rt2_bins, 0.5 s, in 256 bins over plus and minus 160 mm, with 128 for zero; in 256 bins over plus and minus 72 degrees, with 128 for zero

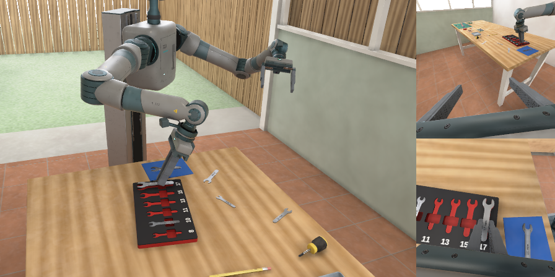R 389 -703 37, -37 -21 -90, -49 87 0, 16. L 663 12 188, 13 -83 -53, -97 -22 10, 128. Camera 820 -1690 692, -25 87 -42, 96 29 4

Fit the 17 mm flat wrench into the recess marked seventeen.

0 127 129 123 128 128 129 254 128 128 128 128 128 128 0
